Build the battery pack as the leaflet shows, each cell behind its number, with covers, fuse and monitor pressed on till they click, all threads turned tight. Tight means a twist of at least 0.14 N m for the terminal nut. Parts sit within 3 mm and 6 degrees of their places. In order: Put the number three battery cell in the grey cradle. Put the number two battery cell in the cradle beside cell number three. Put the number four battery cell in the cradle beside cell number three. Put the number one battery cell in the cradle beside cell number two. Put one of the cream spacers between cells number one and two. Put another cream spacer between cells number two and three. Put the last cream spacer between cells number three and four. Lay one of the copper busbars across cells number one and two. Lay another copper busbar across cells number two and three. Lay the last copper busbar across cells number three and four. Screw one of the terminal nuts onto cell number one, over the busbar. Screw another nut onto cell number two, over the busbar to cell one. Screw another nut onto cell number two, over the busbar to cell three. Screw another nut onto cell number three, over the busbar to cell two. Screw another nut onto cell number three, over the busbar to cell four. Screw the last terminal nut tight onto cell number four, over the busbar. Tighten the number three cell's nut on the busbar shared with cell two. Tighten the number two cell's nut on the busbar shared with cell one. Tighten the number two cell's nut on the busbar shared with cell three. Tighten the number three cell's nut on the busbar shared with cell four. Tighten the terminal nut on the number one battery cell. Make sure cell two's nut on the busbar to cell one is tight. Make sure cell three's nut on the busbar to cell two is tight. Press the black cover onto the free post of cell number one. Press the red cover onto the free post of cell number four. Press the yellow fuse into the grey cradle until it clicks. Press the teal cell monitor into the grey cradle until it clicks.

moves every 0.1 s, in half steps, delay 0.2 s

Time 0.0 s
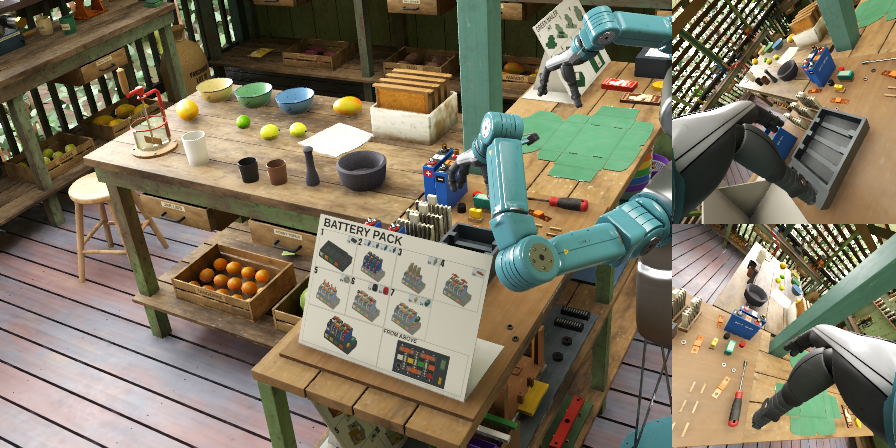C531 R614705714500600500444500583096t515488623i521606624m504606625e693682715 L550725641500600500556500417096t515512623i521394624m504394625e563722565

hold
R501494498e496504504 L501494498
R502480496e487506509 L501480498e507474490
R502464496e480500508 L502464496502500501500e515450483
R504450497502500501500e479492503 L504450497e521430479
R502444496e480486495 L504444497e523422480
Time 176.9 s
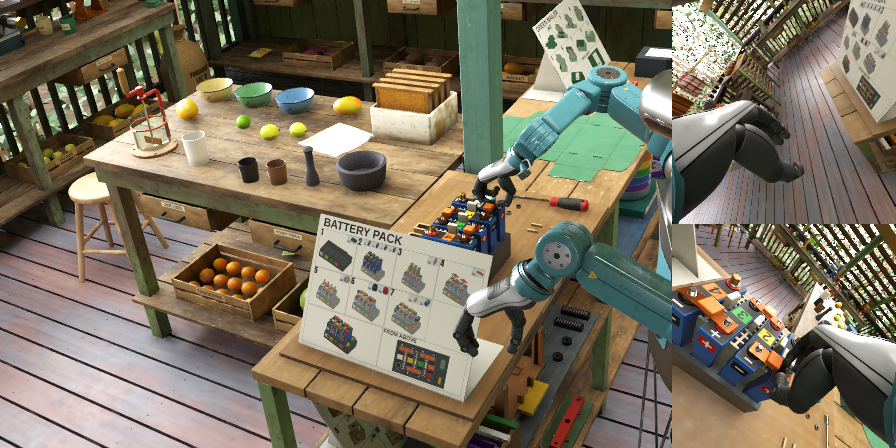C531 R566753673499600500416499555004t518533606i518562608m506543574e640701709 L536711496500600500598500478043t515482625i521424626m505424626e616690453

R475500497t499500500
R470500465
R486500457
R508500466t506501500
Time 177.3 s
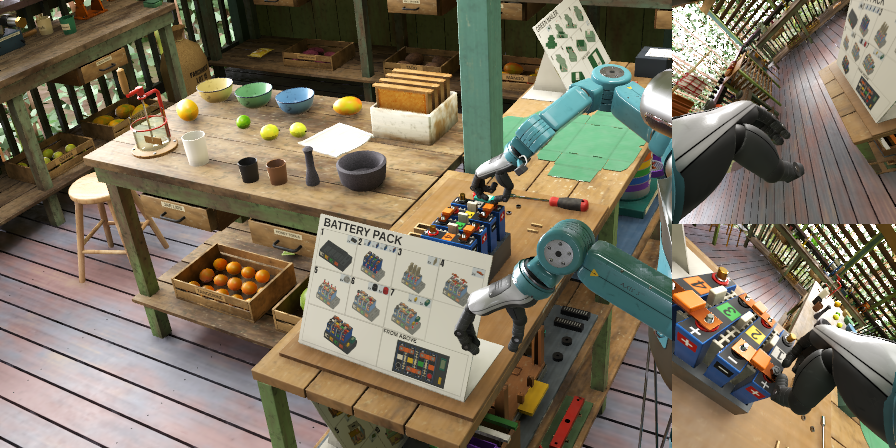C531 R564753677500600501417500556005t514533606i518561608m506543574e642701710 L536710497499600500598501478043t515482625i521424626m505424626e616690453

R525500499t508501500
R531500531t502500500
R512500539
R492502534t499500500
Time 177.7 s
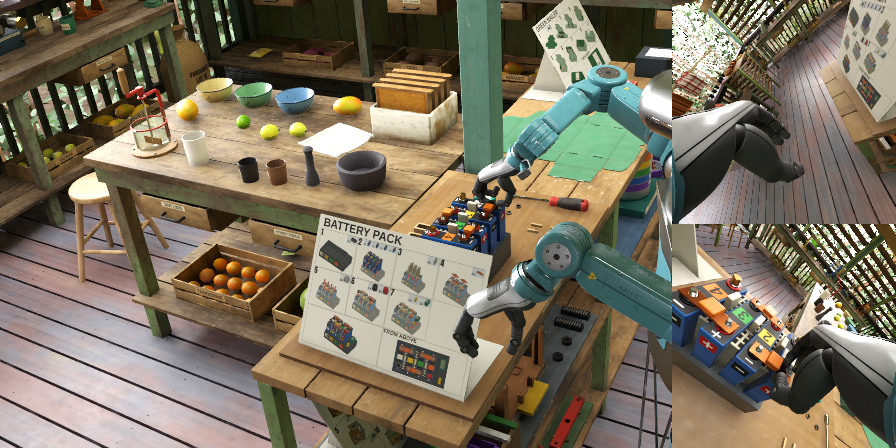C531 R566752673499600500416499555004t518533606i518561608m506543574e640700709 L536711496500600500598500478043t515482625i521424626m505424626e616690453

R474500498
R468500466e456484480
R486500460
R510500476
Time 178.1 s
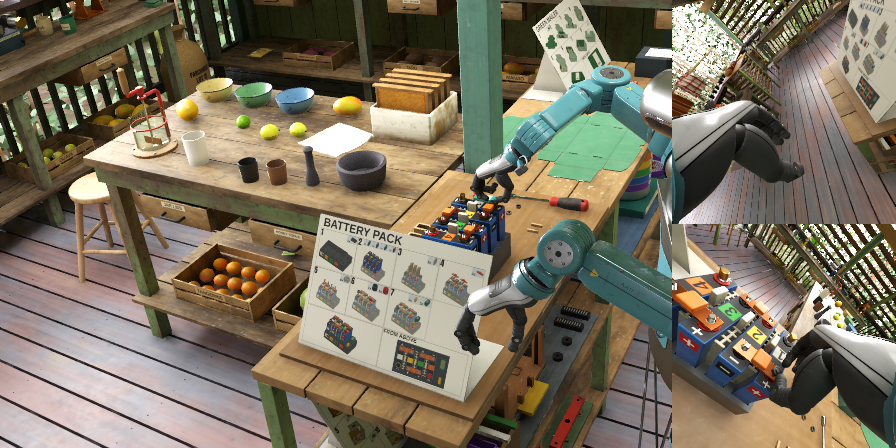C531 R564753676500600500417500555006t516531608i518561608m506543574e642701710 L536711497499600500598501478043t515482625i521424626m505424626e616690453

R529500505t502502499
R532498529
R518492531
R507488526t500499500
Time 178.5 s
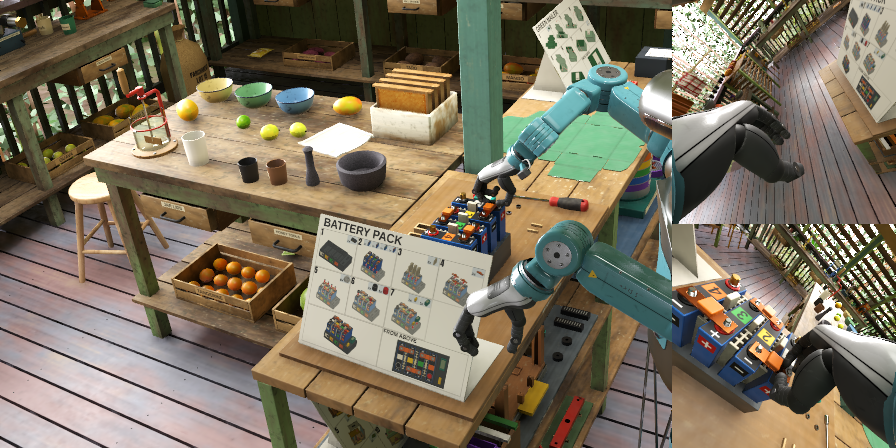C531 R566752673499600500416499555004t518533606i518562608m506543574e640700709 L536711496500600500598500478043t515482625i521424626m505424626e616690453

R494484504i500497499
R482486487t500499500i500499499
R484492483
Ri500501500
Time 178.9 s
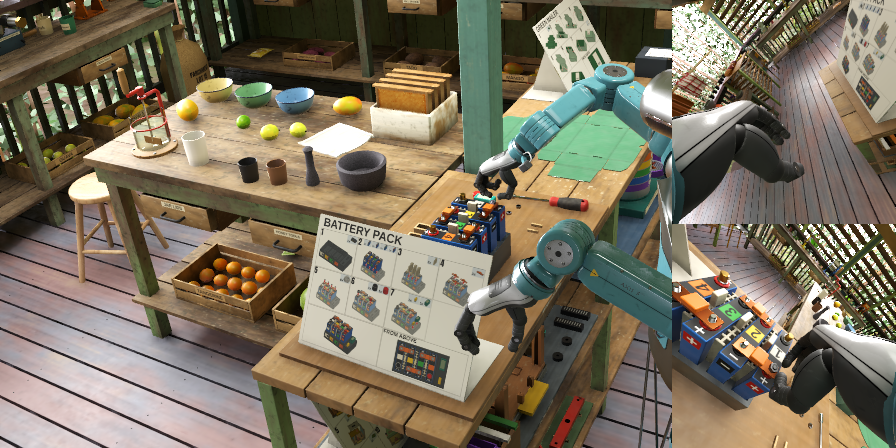C531 R567750676500600501417500555004t518533606i518560608m506543574e644700710 L536711497499600500598501478043t515482625i521424626m505424626e616690453

hold
hold
hold
R502478505500498500500
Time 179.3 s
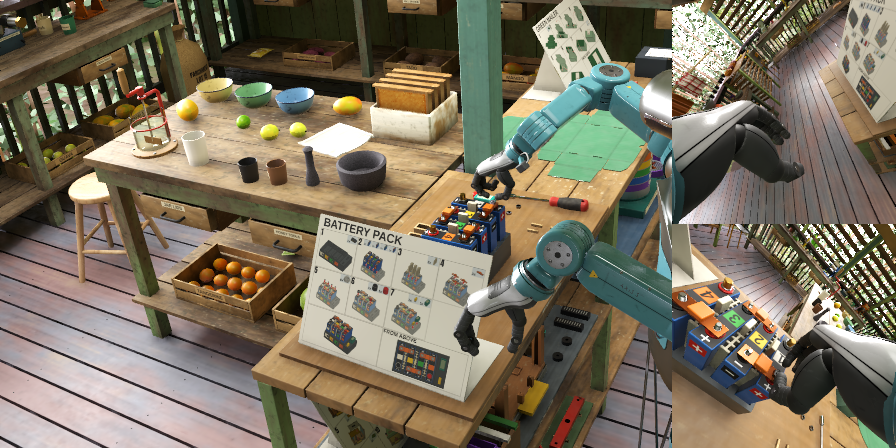C531 R565749675500600501417500555004t518533606i518561608m506543574e641699709 L536711496500600500598500478043t515482625i521424626m505424626e616690453

R508462520500494500500
R524484554500484500500
R538522586498474499500
R549552604498468499500
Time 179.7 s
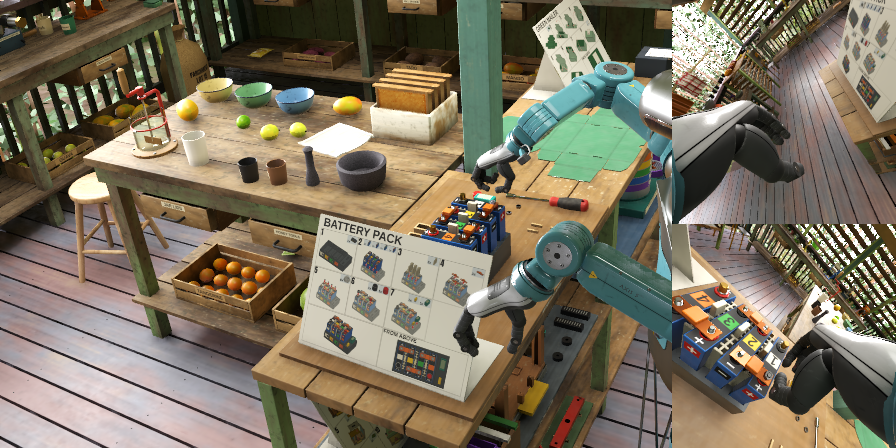C531 R566745677500600501415499553004t518533606i518561608m506543574e643699710 L536711496500600500598500478043t515482625i521424626m505424626e616690453

R550564610500464500500
R552568611500464500500i500499500
R551568613500464500500
R551570613500464500500
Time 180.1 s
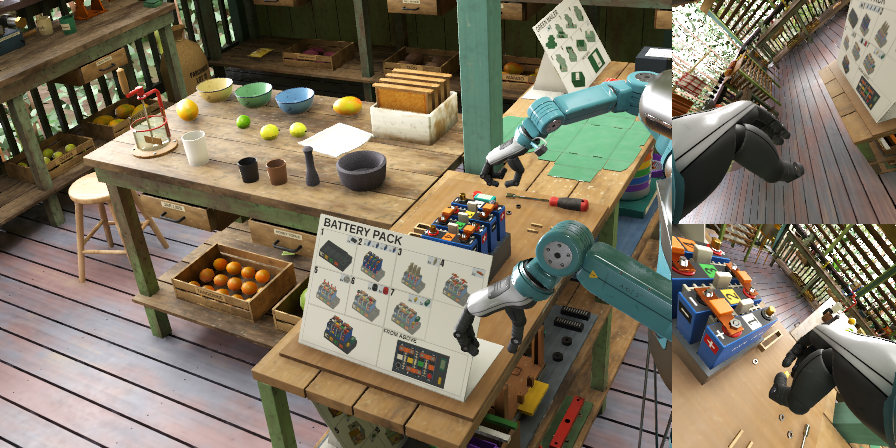C531 R576755699500600500405500531004t518533606i518561608m506543574e666709715 L536711496500600500598500478043t515482625i521424626m505424626e616690453

R550570610502464501500
R546570601502468501500
R541570589502472501500
R527564563502480501500
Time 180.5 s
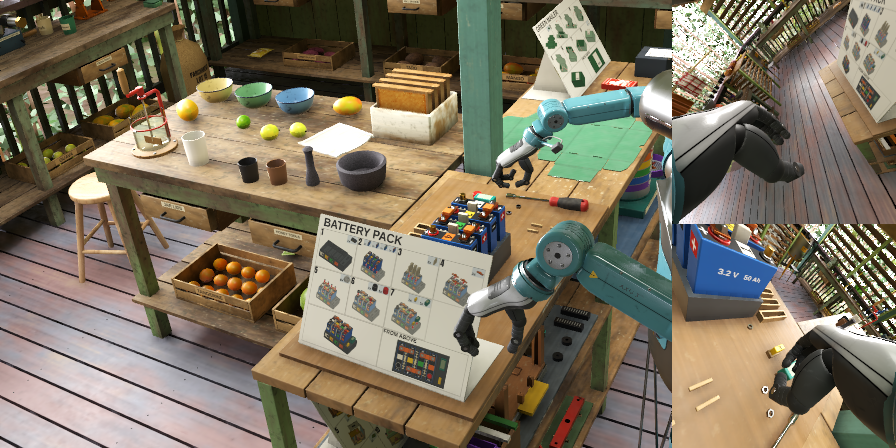C531 R586770721500600499400500507004t518533606i518560608m506543574e681715713 L536711496500600500598500478043t515482625i521424626m505424626e616690453

R514554534502488501500
R505532512
R501512503
hold
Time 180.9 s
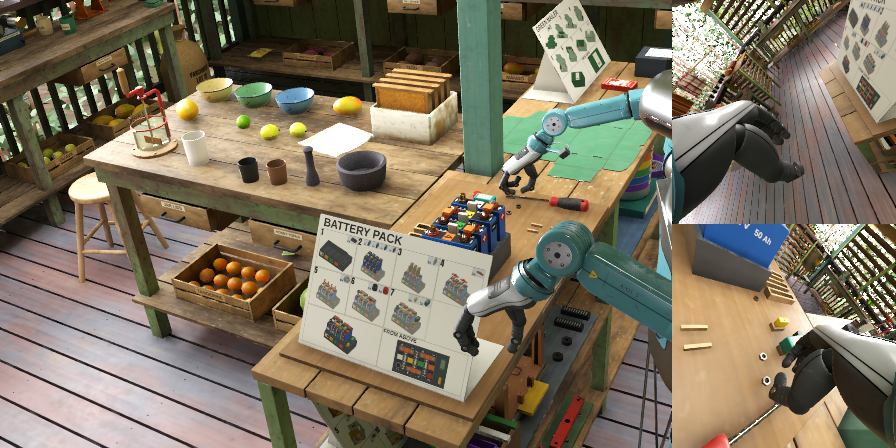C531 R591782733500600500400500495004t518533606i518560608m506543574e681716713 L536711496500600500598500478043t515482625i521424626m505424626e616690453

hold
R501518498t500497500i500503500
R501536498499500497500t499495500i499506500
R500540500
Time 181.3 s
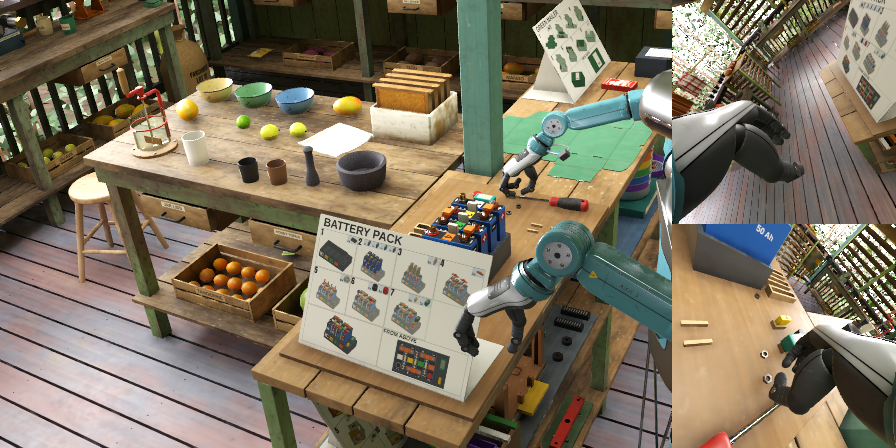C531 R591783733499600500400499495004t518533606i518560608m506543574e680716713 L536711496500600500598500478043t515482625i521424626m505424626e616690453

R499532502500500500500
R500528500
R501522498
R500514500
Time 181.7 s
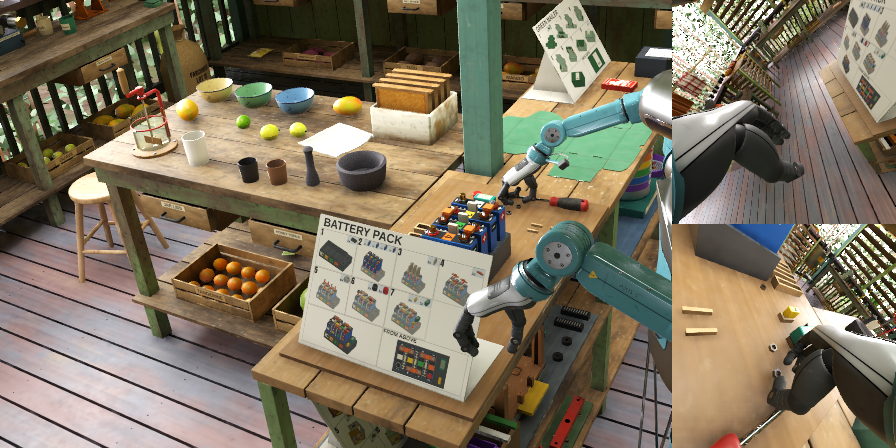C531 R591790733500600500400500495012t517528606i517566608m506543574e678716714 L536711496500600500598500478043t515482625i521424626m505424626e616690453

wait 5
Ri500500501
hold
hold
hold
Rt500504500i500496500
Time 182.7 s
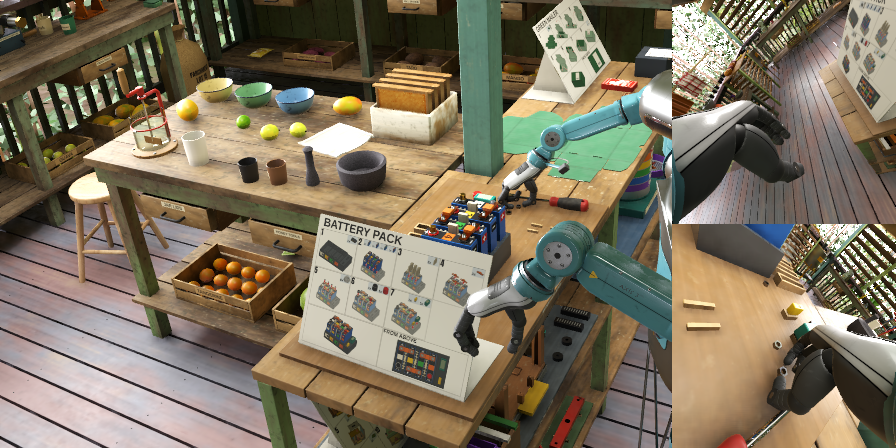C531 R591793733500600500400500495012t517528606i518566608m506543574e676716714 L536711496500600500598500478043t515482625i521424626m505424626e616690453

Ri501495500
Rt501504500
Ri501495500
Rt500502500i500495500
Rt500502500i500495500
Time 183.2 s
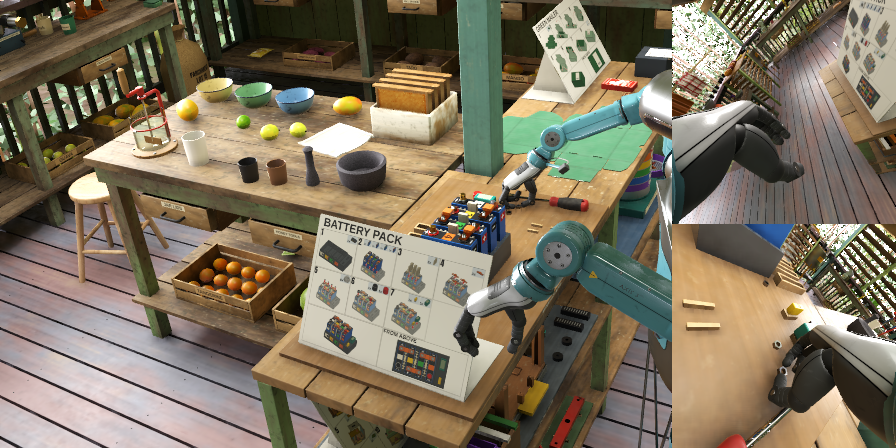C531 R591793733500600500400500495006t517532606i518561608m506543574e676716714 L536711496500600500598500478043t515482625i521424626m505424626e616690453

Ri499500500
Rt500500499i500499499
Rt501502498i501497498m500500497
Rt501504498i501495498
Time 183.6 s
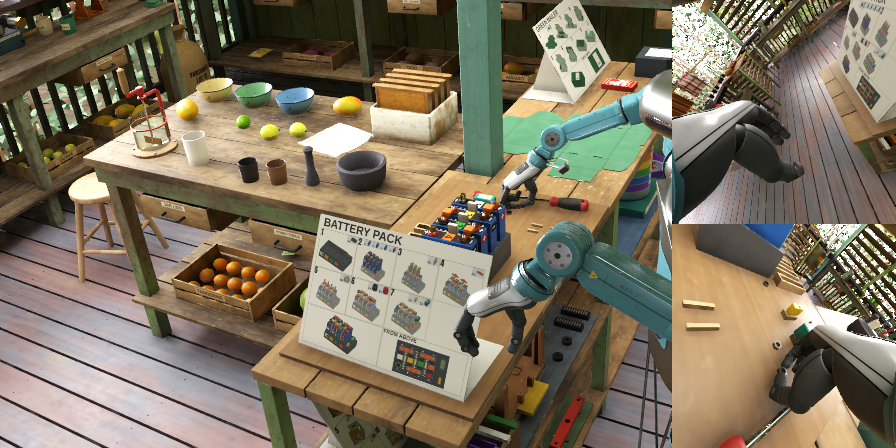C531 R591793733500600500400500495003t518533606i518559608m506543574e676716714 L536711496500600500598500478043t515482625i521424626m505424626e616690453

Rm500500497
Rt500505498i501494498m500500497
Rm500500497
Rm500500497
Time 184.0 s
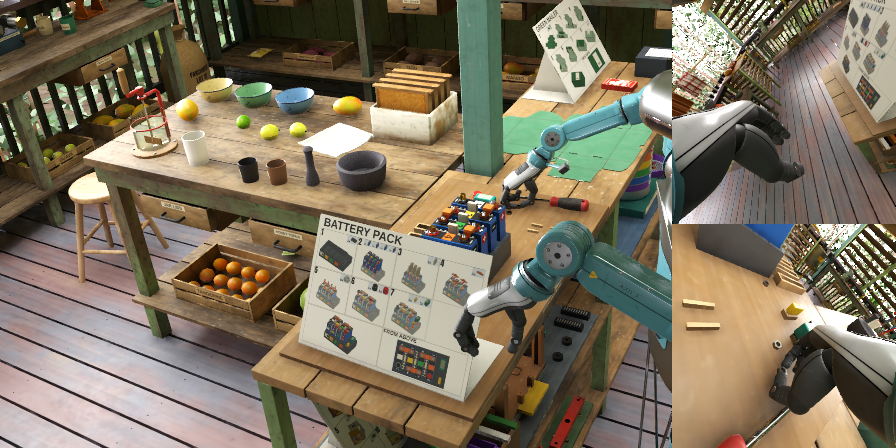C531 R591793733500600500400500495002t518534606i519558607m507543571e676716714 L536711496500600500598500478043t515482625i521424626m505424626e616690453

Rm500500497
hold
Rm500500497
hold
hold
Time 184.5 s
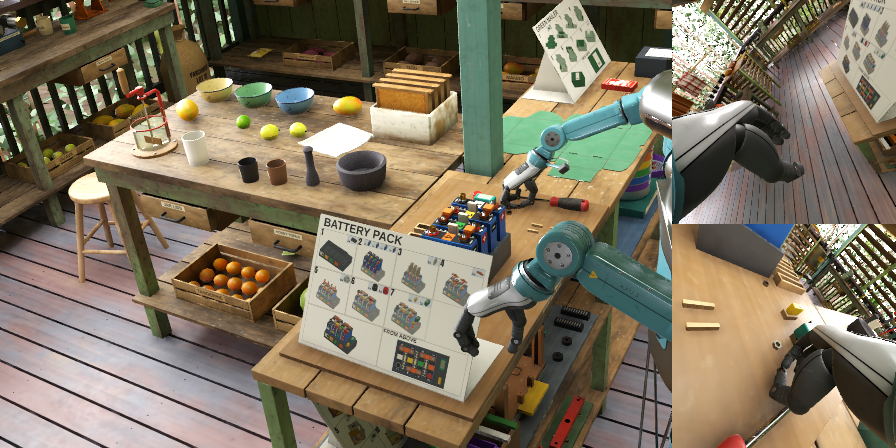C531 R591793733500600500400500495002t518534606i519558608m507544566e676716714 L536711496500600500598500478043t515482625i521424626m505424626e616690453

Rm500501498
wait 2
R500494500
R500484500
R498466499
R497448496
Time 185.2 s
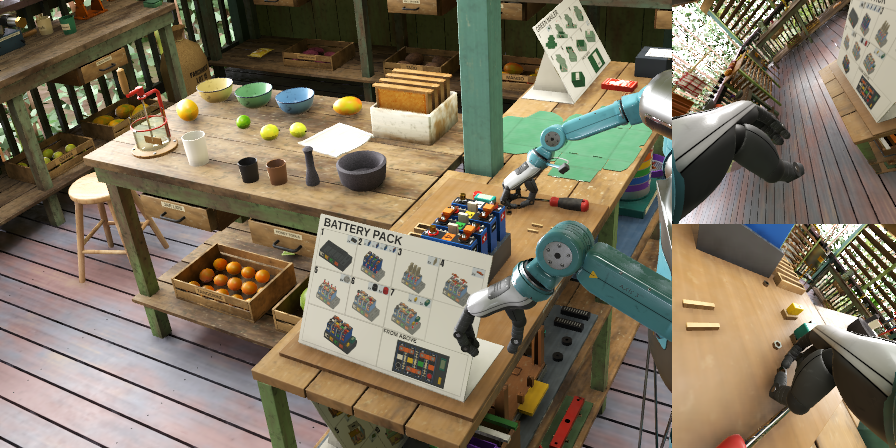C531 R591792733501600500400501495002t518534606i519558608m507545563e677716714 L536711496500600500598500478043t515482625i521424626m505424626e616690453

R492424485500502500500
R486404473500506500500
R476396454500512500500
R468400435500518500500
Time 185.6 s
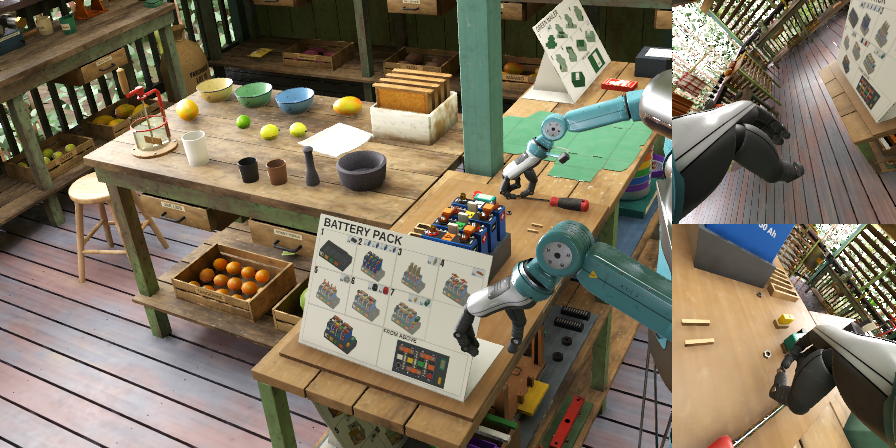C531 R591782731500600500400500495002t518534606i519558608m507545563e680715713 L536711496500600500598500478043t515482625i521424626m505424626e616690453

R459414417500522500500
R453428405498526499500
R449444396498528499500
R445454390500530500500
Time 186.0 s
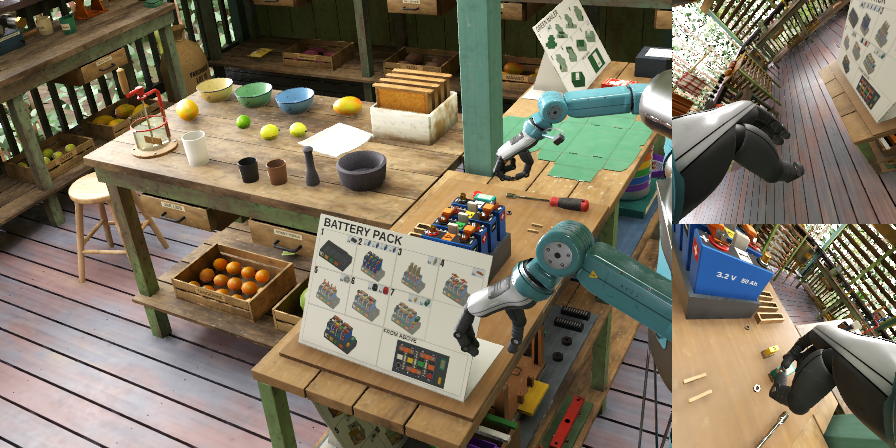C531 R585762719500600501400500507002t518534606i519558608m507545563e680714713 L536711496500600500598500478043t515482625i521424626m505424626e616690453

R444460387500530500500e409472504 Le500500500
R445462386497530501500e394462497
R444462387497530501500
R446466388500530500500
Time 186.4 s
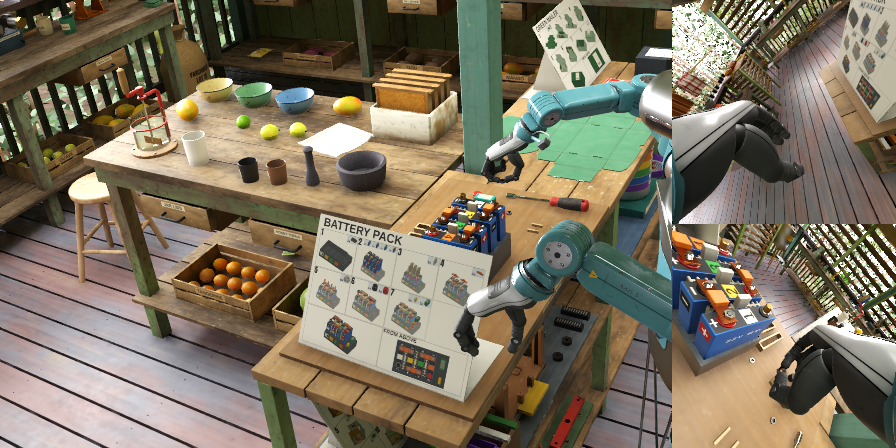C531 R574752697501600501404501527002t518534606i519558608m507545563e666710715 L536711496500600500598500478043t515482625i521424626m505424626e616690453

R449472392500530500500
R455484402500526500500
R468506430500518500500e420476463
R479522461500510500500e454492475
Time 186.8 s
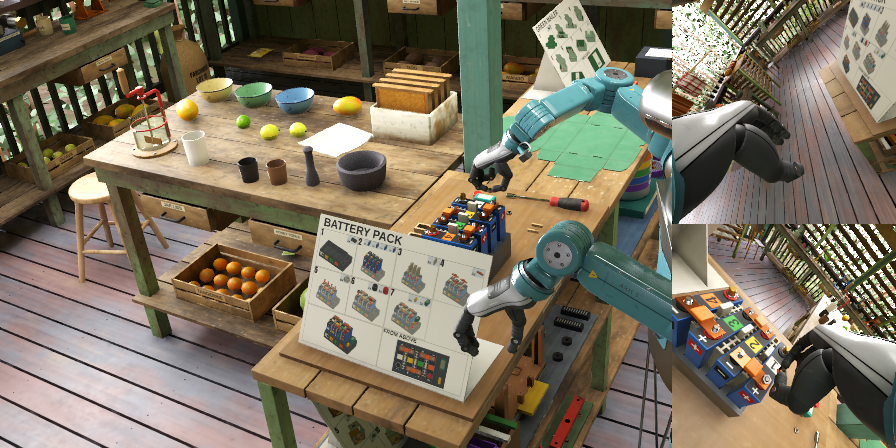C531 R563744674500600500412500547002t518534606i519558608m507545563e641702710 L536711496500600500598500478043t515482625i521424626m505424626e616690453

R492520485
R498510495497502501500
R500502500
R500500500500500500500
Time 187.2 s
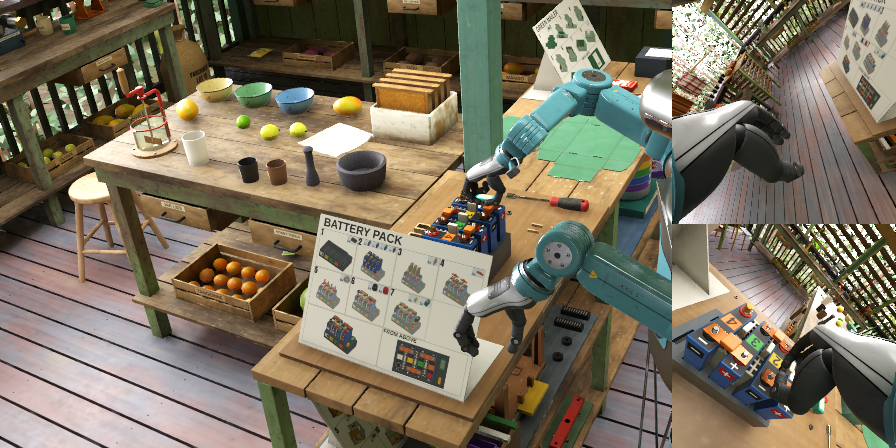C531 R558747664501600500416500555002t518534606i519558608m507545563e629699704 L536711496500600500598500478043t515482625i521424626m505424626e616689453

hold
hold
R501512503497502501500
R501524503497506501500
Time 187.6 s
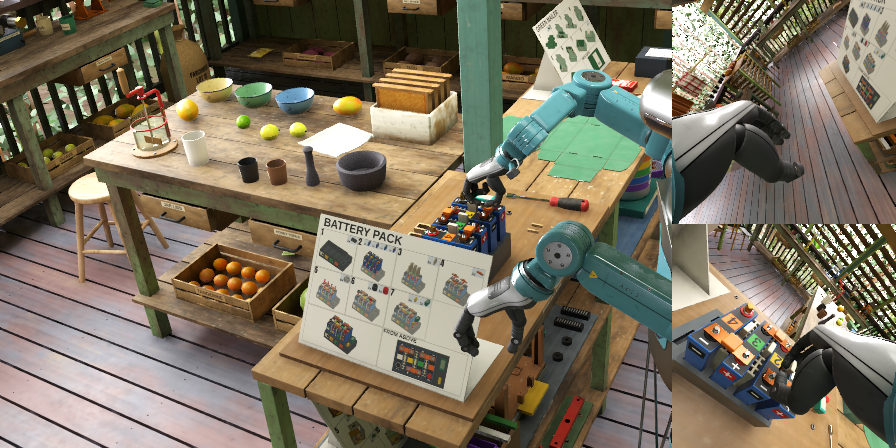C531 R558747663500600500416500555002t518534606i519558608m507545563e629700704 L536711496500600500598500478043t515482625i521424626m505424626e616690453

R501526503
R500518500
hold
Rt500505498i501493496
